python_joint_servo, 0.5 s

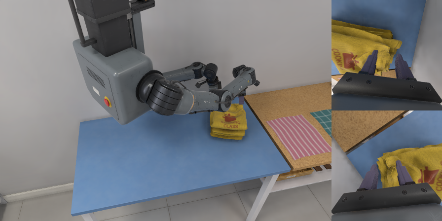R joints 54 5 -22 39 -56 -74 -64, 685 -185 945, 18 -10 -98, -75 -66 -7, 47. L joints 35 -14 -22 63 -35 -85 13, 584 -69 946, 21 -13 -97, 74 66 7, 46. Torso joints 528. Base. Camera -355 -734 1895, 46 57 -68, 75 -66 -4
right.servo_j([0.948, 0.093, -0.378, 0.685, -0.979, -1.299, -1.124])
right.gripper.move(0.047)
left.servo_j([0.607, -0.251, -0.380, 1.096, -0.615, -1.486, 0.223])
left.gripper.move(0.046)
torso.move(0.528)
base.move(0.000, 0.000, 0.000)

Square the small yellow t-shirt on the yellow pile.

right.servo_j([0.940, 0.094, -0.326, 0.731, -1.056, -1.352, -1.078])
right.gripper.move(0.053)
left.servo_j([0.619, -0.276, -0.343, 1.105, -0.710, -1.552, 0.294])
left.gripper.move(0.053)
torso.move(0.529)
